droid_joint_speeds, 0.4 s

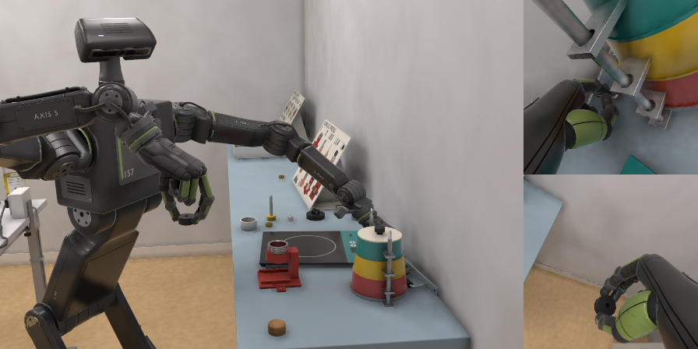R joints 136 67 -120 105 99 -62 17, 489 -300 350, 1 -1 -100, 94 35 1, 21, tips 16 27 124, 24 63 126, 6 64 126, -11 43 56, -22 42 51. L joints 70 52 -99 65 -103 22 -162, 616 384 6, 8 -3 -100, -99 10 -9, 0, tips 33 -78 94, 29 -110 121, 5 -40 64, -10 -38 58, -22 -37 55. Torso joints 460. Base. Camera 1086 -1016 664, -51 82 -26, 85 52 -3

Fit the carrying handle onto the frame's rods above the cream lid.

[0.00, 0.00, 0.00, 0.00, 0.00, 0.00, 0.00, 0.94, -0.004, -0.019, 0.008, 0.001, 0.011, 0.004, 0.000, 0.011, 0.006, 0.000, 0.000, 0.000, 0.000, 0.000, 0.000, -0.04, 0.22, 0.03, 0.11, 0.20, -0.05, -0.27, 1.00, 0.000, 0.000, 0.000, 0.000, 0.000, 0.000, 0.000, 0.000, 0.000, 0.000, 0.000, 0.000, 0.000, 0.000, 0.000, 0.000, 0.000, 0.000, 0.000]
